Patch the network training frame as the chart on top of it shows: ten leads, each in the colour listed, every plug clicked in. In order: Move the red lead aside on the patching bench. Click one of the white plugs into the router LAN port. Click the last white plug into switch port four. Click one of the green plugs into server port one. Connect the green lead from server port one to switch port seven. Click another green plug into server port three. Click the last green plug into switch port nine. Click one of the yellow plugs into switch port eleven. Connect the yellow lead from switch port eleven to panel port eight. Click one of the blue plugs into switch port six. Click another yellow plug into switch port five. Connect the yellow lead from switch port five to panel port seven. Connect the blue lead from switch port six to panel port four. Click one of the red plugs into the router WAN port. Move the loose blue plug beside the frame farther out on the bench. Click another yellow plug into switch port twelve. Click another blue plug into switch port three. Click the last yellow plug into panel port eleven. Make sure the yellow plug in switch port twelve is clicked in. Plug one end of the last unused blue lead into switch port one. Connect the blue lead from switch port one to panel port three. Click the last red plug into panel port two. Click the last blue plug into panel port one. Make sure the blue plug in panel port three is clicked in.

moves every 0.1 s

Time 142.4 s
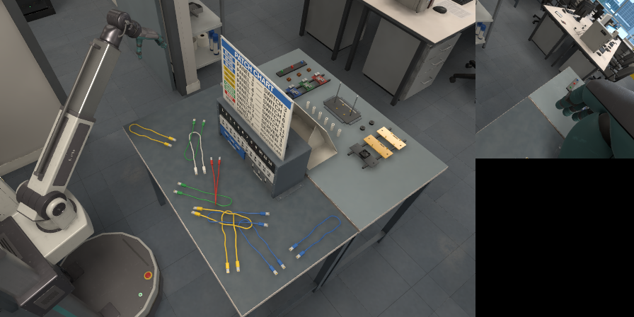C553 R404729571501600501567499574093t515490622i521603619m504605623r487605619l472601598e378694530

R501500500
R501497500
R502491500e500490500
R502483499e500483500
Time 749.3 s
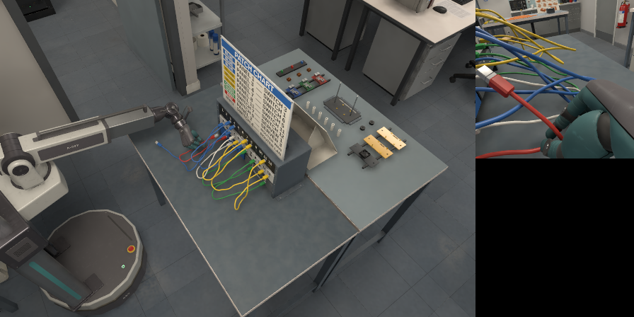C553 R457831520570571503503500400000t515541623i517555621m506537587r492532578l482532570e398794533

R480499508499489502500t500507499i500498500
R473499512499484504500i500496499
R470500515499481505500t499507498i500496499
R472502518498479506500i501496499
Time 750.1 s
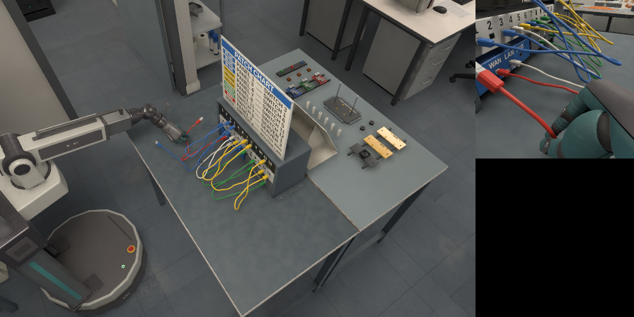C553 R434833537546583533560499420000t516541624i518553620m506537587r492532578l482532570e373790526

R486505526495477507500t500513494i501492497m501498497r500499498l500500499
R489505528495476506500t501518492i502487495m501498496r500499496l501499496
R491505529495476505500t501520491i503485494m501498496l502499496
R493505530494476504500m500498496r500499496l502500496
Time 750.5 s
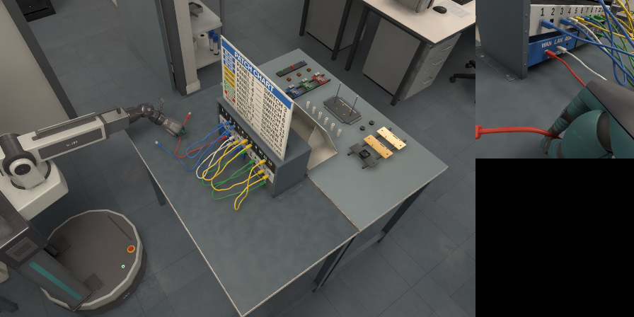C553 R428835549526589538584498446000t516542623i517551620m506537586r492531575l483531566e370789527

R494506531494476504500m500498496r500499496l502500496
R495508532494477505500m500498496r500499496l501499496
R496509532493477504500r500499496l501499496
R498511529493479503500m501498496r500499496l500499496
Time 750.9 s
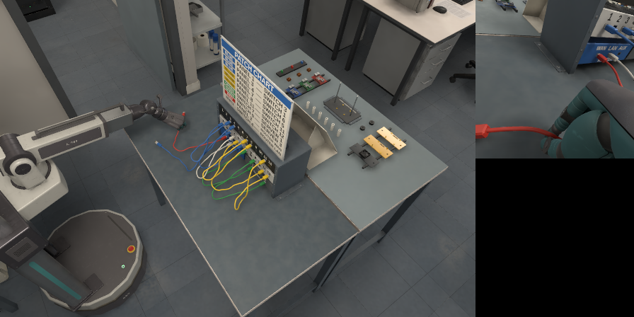C553 R425839563509594534598499478000t516542623i518551620m506537585r492529570l484530561e373789532

R500511523494484503500r500499496
R501507513497491502500r500499496l500500498
Rm500498496r500499496l500501499
Rr500500496l500501499
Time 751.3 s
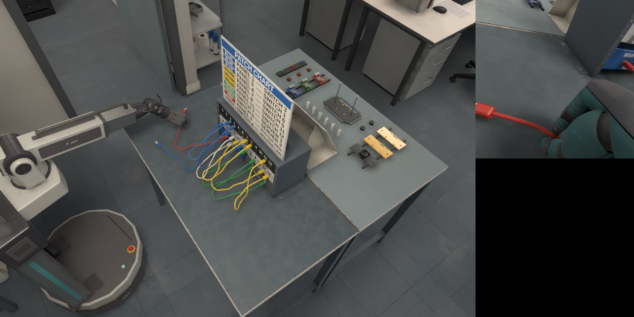C553 R424841567503595531599500489000t516542623i518551620m506537584r492528566l483530558e376791536

R501500500m500498496l500501499
hold
Rm501498496r499500498
hold
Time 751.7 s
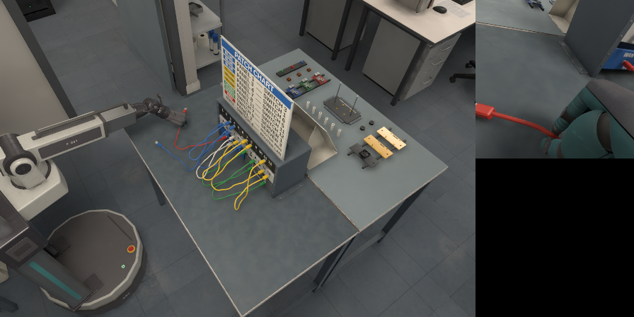C553 R425841567503595531599500489000t516542623i518551620m506537583r492529565l483531557e376791536

Rm500498496
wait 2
Rm501499496
Rm501499497
Rt500512495i501494498m500499498r500501502l501500503
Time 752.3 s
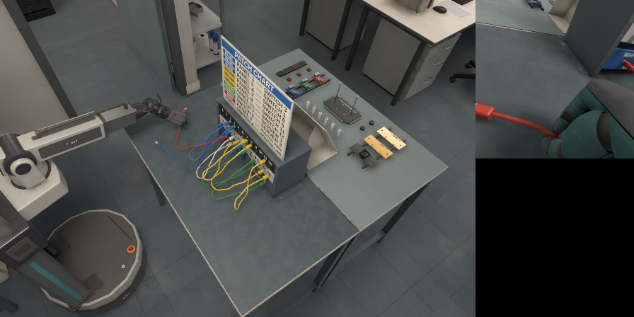C553 R425841567503595531599500489000t516542623i518551620m506536581r492528564l483531556e376791536

Rt500497498i499507502m500499503r500500503l501499507
Rt499487499i498516503m500500505r500501509l500501509
Rt499486499i498515503m500500505l499502511
Rt499489500
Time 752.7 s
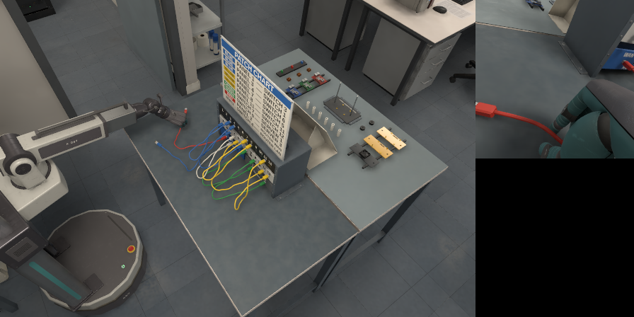C553 R425841567503595531599500489000t516535622i516561622m506536585r492529572l483531563e376791536

Rr500501503l500501506
Rr500501503
hold
Rr499501501
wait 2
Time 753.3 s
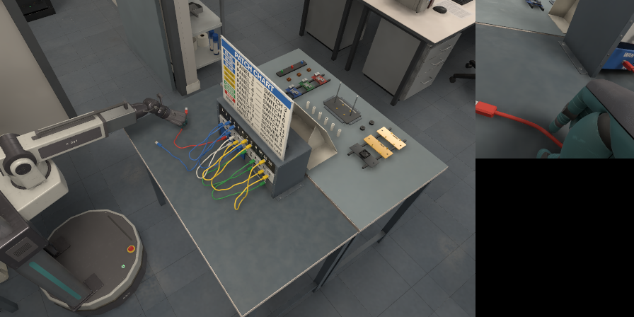C553 R425841567503595531599500489009t515527622i515567623m506536587r491531578l482532571e376791536

R501499500
R501498500
R500496500
R500488500
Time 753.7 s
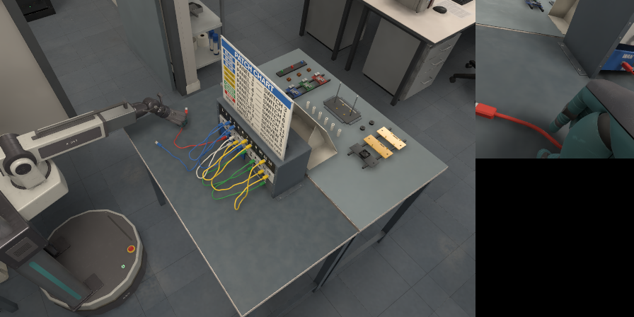C553 R424840567503595531599500489009t515527622i515567623m506536587r491531578l482532571e376790536

R500481501501500500500
R499485504506499499500
R497493508511499499500
R495498510514499499500
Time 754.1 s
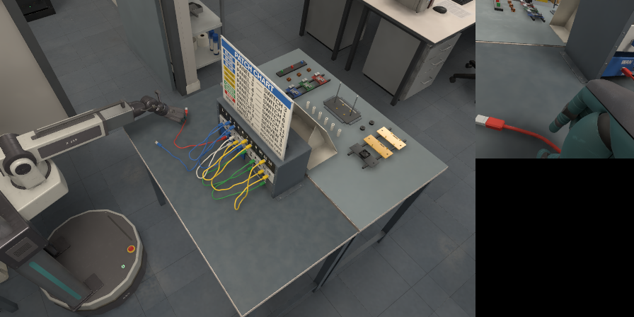C553 R423834570504591541600500490009t515527622i515567623m506536587r491531578l482532571e374786534

R495499510515498499500
R495499510515498499500
R496498509514499499500
R497499505509499499500
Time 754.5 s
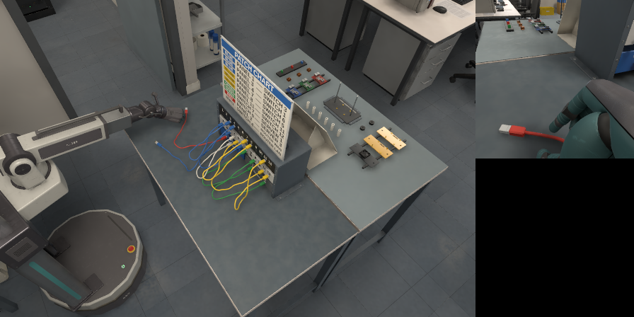C553 R421833575504581559600500493009t515527622i515567623m506536587r491531578l482532571e372790529

R499500502
hold
hold
R505504508500498500500
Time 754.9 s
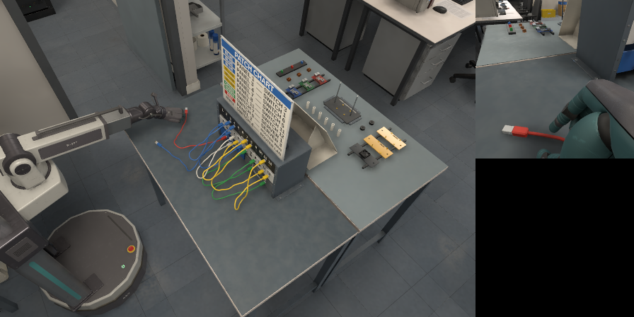C553 R421833575504580560600500494009t515527622i515567623m506536587r491531578l482532571e371791529

R509508517500495500500
R510510520500494500500
R510509520500495500500
R510509519500495500500
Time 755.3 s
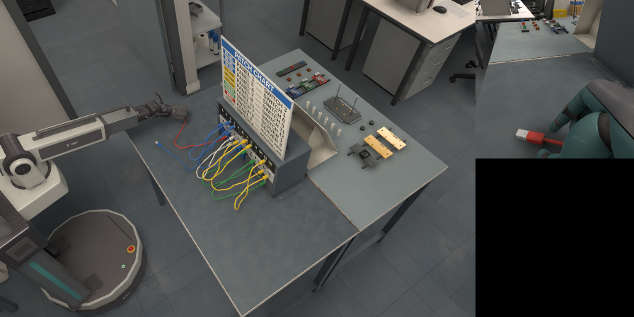C553 R425837584499580560600500502009t515527622i515567623m506536587r491531578l482532571e378794535

R509510518500495500500
R507514514500496501500
R505517510
R503514505500499500500
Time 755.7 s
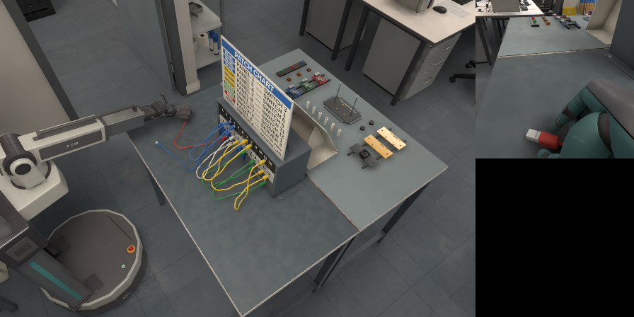C553 R428843590496580560600500507009t515527622i515567623m506536587r491531578l482532571e383799540

R501507502
R500504500
hold
hold
Rt498499500
R501502501t497499501
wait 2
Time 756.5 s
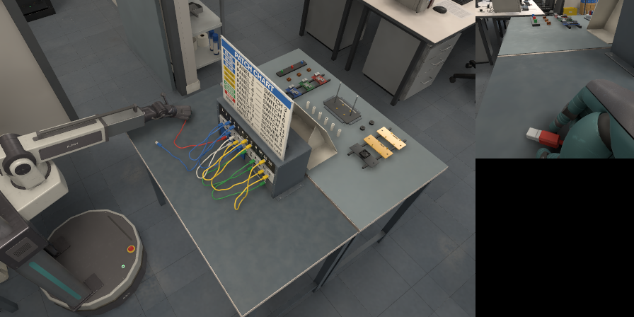C553 R428844590496580560600500507008t516528622i515567623m506536587r491531578l482532571e383800540

Rt497499500
hold
Rt498502500i500497500
Rt499505500i501494499
hold
Rt499505500
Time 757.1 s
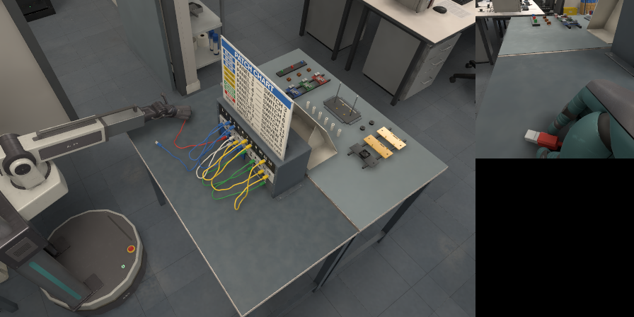C553 R427844590495580560600500507005t516529622i516561622m506536587r491531578l482532571e383800540

Rt499506499i499502500
Rt499506499
Rt499507499
Ri500502501
Rt499507500i500504501
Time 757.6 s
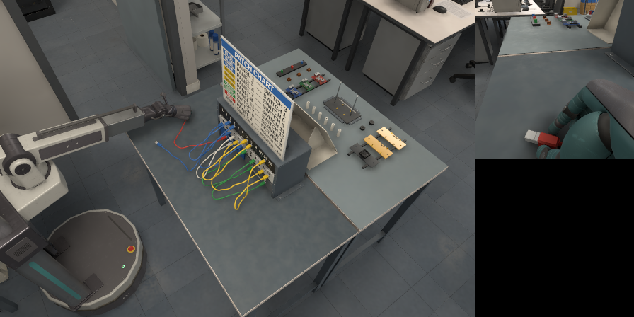C553 R427844590495580560600500507004t517532623i516565623m506536587r491531578l482532571e383800540

Ri499506501
Rt498507499
Rt498508498
Rt498509498i500501500
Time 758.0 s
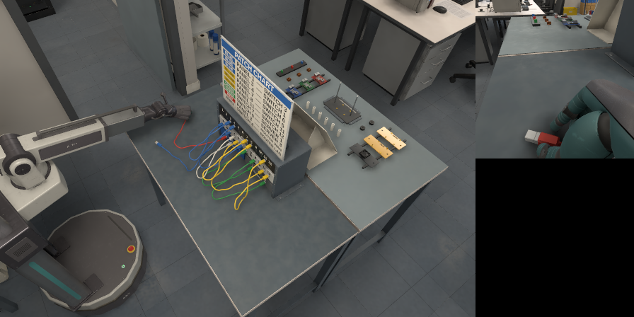C553 R427844590495580560600500507003t517534623i515570623m506536587r491531578l482532571e383800540

hold
hold
Rt497505499
Rt497505499
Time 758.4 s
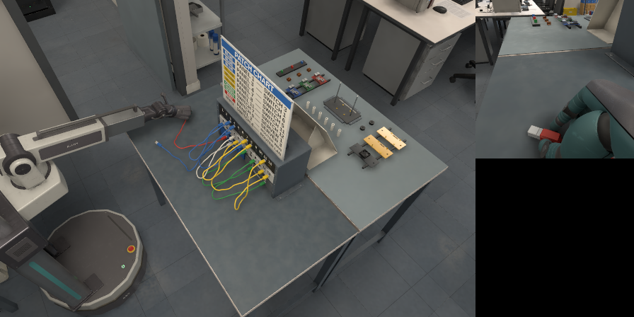C553 R427844590496580560600500507000t518539623i515569623m506536587r491531578l482532571e383800540

hold
Rt497502499i500498500
Rt499513494i502486497m500499498r500499497l501500498
Rt501524488i504474493m500498496r500499496l502499496
Rt502530483i505469489m500498496r500499496
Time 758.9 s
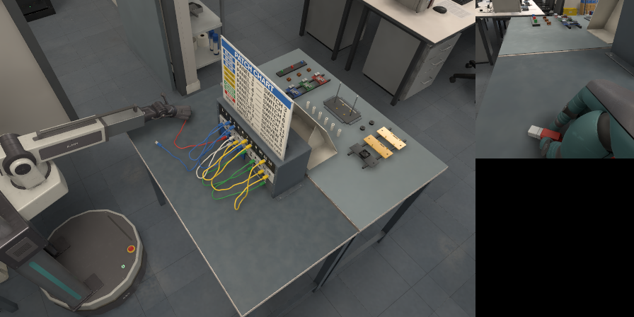C553 R428844590496580560600500507000t517541622i516565622m506536586r491531576l482532569e383801540

R500502499500500500500t502528484m500498496r500499496l502499496
R500503500m501498496r500499496l502499496
R501503500m501498496r500499496l501499496
R501498500m500498496r500499496l501499496
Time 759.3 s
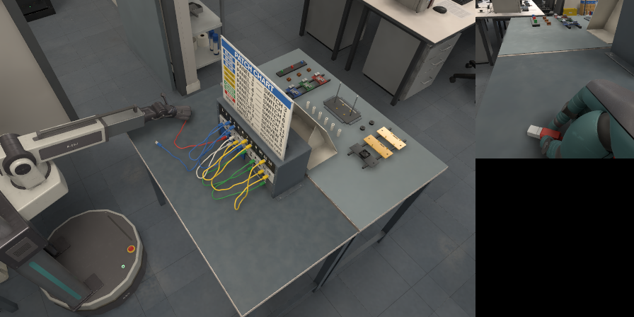C553 R427844590496580560600500507000t518543621i517565623m507534583r491530573l483530563e383801540

R501491500m500498496r500499496l501500497
R501482500t501524487i503474491m500498496r500499496l501500497
R500477500t500516493i501483496m501499496r500499496
R500479500t500511495i496487496m501499496r500500496l500501498
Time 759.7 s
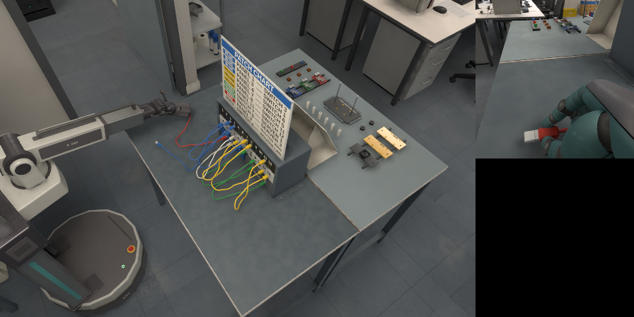C553 R427837590496580560600500507000t516543621i527563623m506534581r492528569l484530559e383795540

R501484500t503511495i490487496m501499496r500500496
R501491500t504512495i497487497m500499496r500500496l500501499
Ri500489497m500499496
Rm500499496r500500497
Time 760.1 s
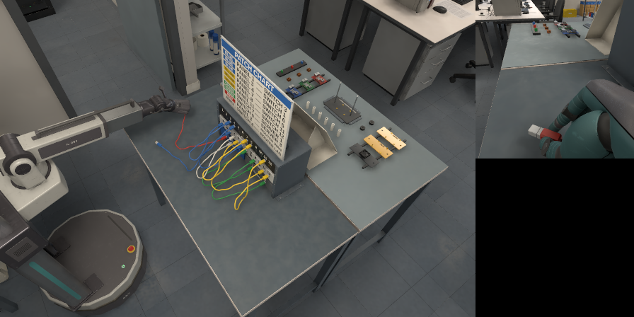C553 R427833590496580560600500507000t518541622i515564623m507533577r492528565l483531557e383791540

R501500500m500499496
Rm500499496
Rm500499496
R501494495500502500500
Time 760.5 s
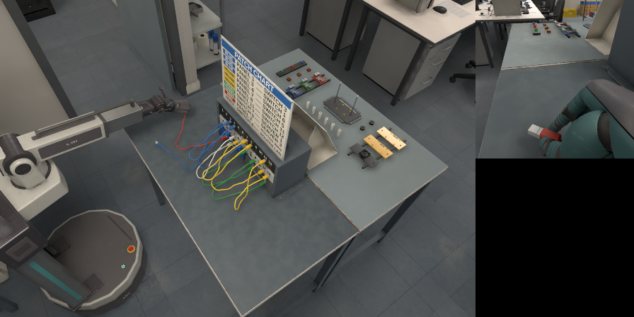C553 R428833590496580560600500507000t518541622i515564623m507532573r492528564l483531557e383791540

R502482485499507500500m500500497
R503471475498511500500
R504463470498513500500t501515494i502487497
R506461466498515500500t501518492i502484496
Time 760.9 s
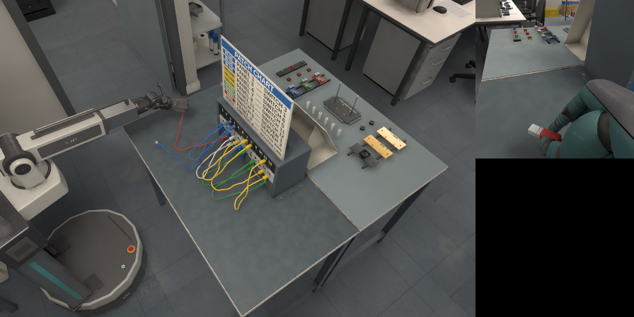C553 R429821580504581559600500493000t518541622i515565623m507532570r492528564l483531557e379781535

R508463464498516500500t501520490i503481495
R510466462498516500500t502522488i504477493
R513469459498517500500t502525486i504474491
R515472458498518500500t502527485i505471490
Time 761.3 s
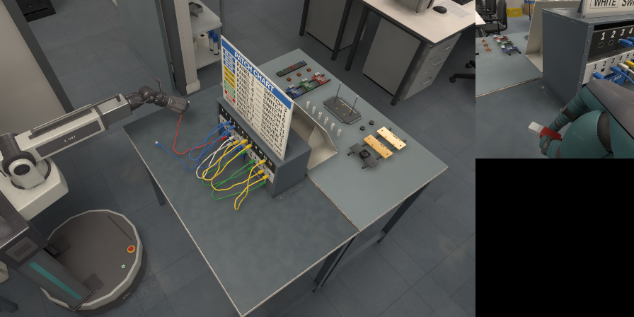C553 R433806563518582554595500469000t519542621i515565623m507532570r492528564l483531557e377768527

R516473458498518501500i505471489
R517473458499518501500t502526485
R517473458499519500500
R520477459498519500500
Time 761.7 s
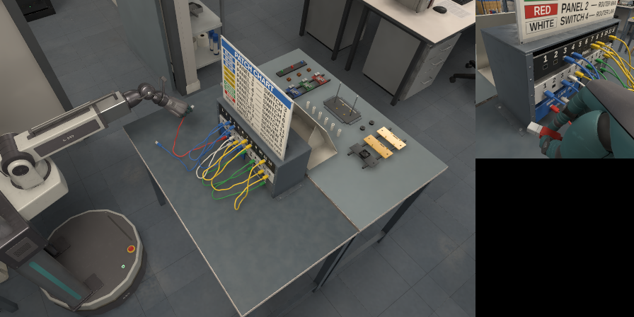C553 R441794544530583546583501444000t519542621i517565623m507532570r492528564l483531557e380757520

R527482461498519500500
R534488463499520500500
R538492465499520500500
R542499474499513498500
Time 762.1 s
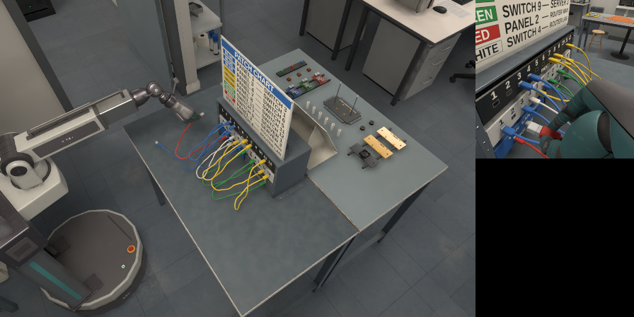C553 R454788527542584535564500423000t519543621i517565623m507532570r492528564l483531557e391752517

R547507487499503494500
R545513500499497493500
R537516510500496495500
R525513512500497497500
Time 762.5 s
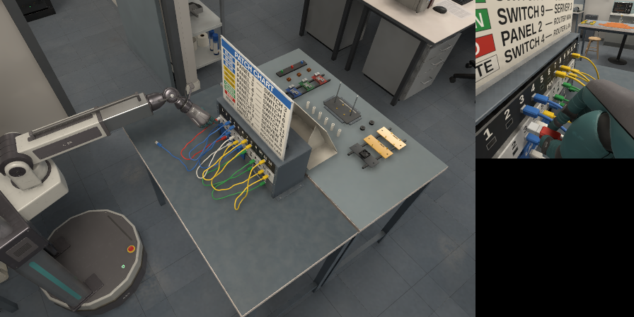C553 R473793525548581535564496423000t519543621i517565623m507532570r492528564l483531557e406758517

R511506507
Rt502522488i503473491
R500500501t500514494i500482495l501500500
Rt500510496i502488497
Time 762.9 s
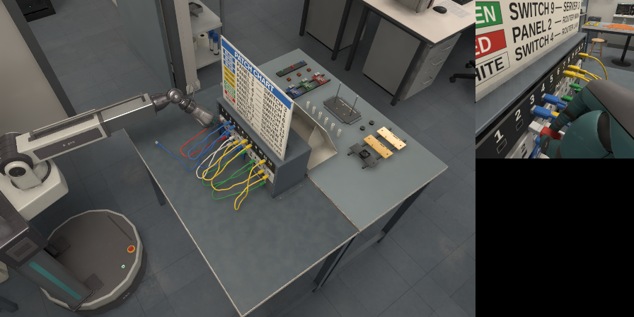C553 R475794527548580535565495424000t519543621i515565623m507532570r492528564l483531556e408760518

Ri502487497
Rt499510496
R501500502498502501500
R503500504496504503500
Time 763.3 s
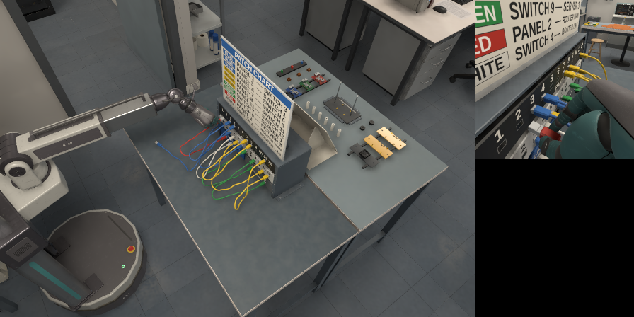C553 R476794527548581534564494423000t519541622i515565622m507532570r492528564l483531556e409760519

R504500506494506505500
R504501506494507505500
R503501505495505504500t500513495i502486497
Rt499511495i502487497
